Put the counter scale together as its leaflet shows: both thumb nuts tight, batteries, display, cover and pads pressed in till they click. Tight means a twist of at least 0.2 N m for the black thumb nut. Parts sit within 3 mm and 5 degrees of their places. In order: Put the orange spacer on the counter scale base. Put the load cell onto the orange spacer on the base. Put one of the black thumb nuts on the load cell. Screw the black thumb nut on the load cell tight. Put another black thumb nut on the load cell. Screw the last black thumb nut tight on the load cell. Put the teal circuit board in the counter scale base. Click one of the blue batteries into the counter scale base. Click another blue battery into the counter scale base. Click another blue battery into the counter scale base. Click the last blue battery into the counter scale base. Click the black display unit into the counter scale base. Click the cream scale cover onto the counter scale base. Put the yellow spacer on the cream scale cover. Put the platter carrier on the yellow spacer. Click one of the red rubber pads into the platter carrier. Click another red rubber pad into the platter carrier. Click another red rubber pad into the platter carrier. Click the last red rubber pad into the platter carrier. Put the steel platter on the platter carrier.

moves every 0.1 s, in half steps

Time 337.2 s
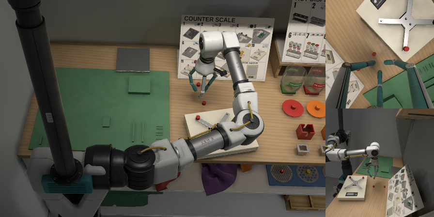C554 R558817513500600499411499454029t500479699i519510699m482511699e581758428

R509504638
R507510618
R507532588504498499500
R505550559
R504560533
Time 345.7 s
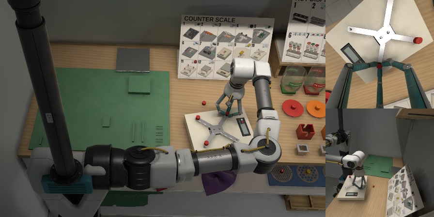C554 R588827490501600502441499581012t500486698i511505698m490506698e592754398

R498506498
hold
hold
R498498500
R498492500
R498488500
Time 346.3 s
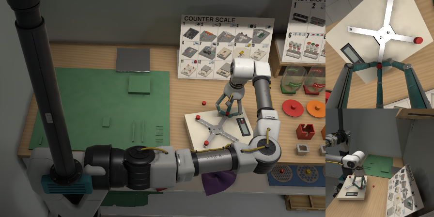C554 R588827490501600502441499581012t500486698i510505698m490506698e592754398

R498486498
Ri483490493m516488493
R498494498
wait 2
Rt500507498i491495497m508494497
Rt500499500i499500500m501500500
Ri501500500m499500500
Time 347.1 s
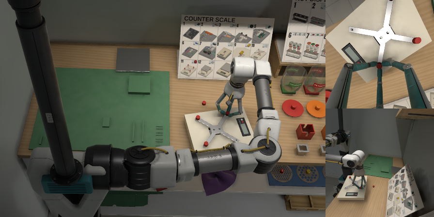C554 R588826490501600502441499581015t500484698i512506699m489506699e592754398

Rt500499500i501501500m499501500
Rt500499500i501501500m498501500
Rt500498500i502501500m498501500
Rt500497500m497501500
Ri503502500m496502500
Ri504502500m496502500
Rt500499501i503502501m497502501
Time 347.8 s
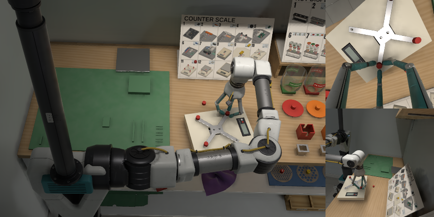C554 R588826490501600502441499581026t500480699i517509699m483509699e592754398

R498492498t500498501i502502501
R498484498
R498470498m499501500
R496458499
R496452499
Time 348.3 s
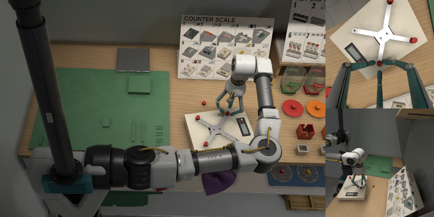C554 R588821490501600502441498581029t500479699i518510700m481511700e592754398

R496456498
R498466498
R498478498
hold
hold
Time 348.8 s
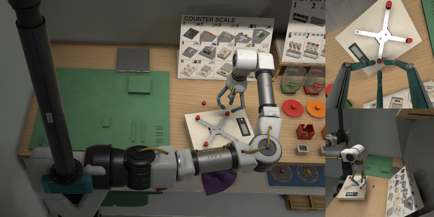C554 R588816490501600502441499581030t500479699i518510700m481511700e592753399

hold
R496498501500490500500
R494498503500480500500
R489498507500468500500
R485498510500458498500
R482498514500446498500
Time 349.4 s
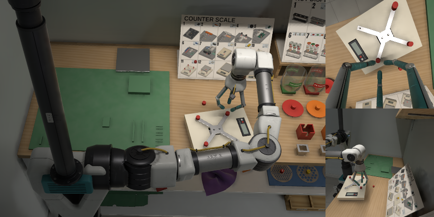C554 R586816491500600502429499570030t500479699i518510700m481511700e592754400

R477498519500436498500e497500526
R475498523498424498500e494500530
R472496527498412498500e492504533
R470498526498406498500
R468500526498402500500
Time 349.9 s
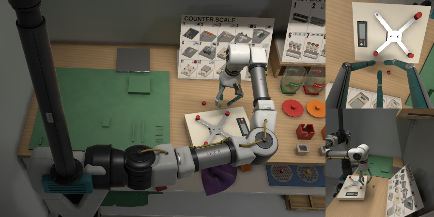C554 R581816496500600502402500519030t500479699i518510700m481511700e590754407

R468500526500400498500
R468498528500398498500
R468498528500398498500
R468498530498398498500
R468500530498400500500
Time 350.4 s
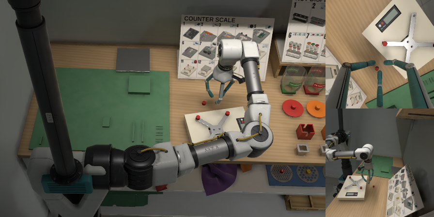C554 R575817503500600501416501446030t500479699i518510700m481511700e588756414

R468498528500400500500
R470498526500402500500
R473498525500406498500
R473498525500414498500
R475500521500424500500
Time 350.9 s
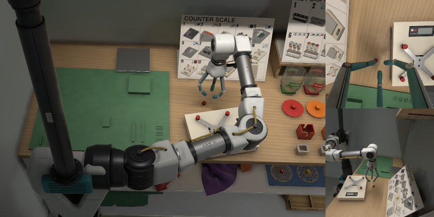C554 R569817508500600500467500406030t500479699i518510700m481511700e585758422

R480502518500436500500
R484510512500448500500
R487530508500462500500
R491550505500474500500e498510504
R494558503500486500500
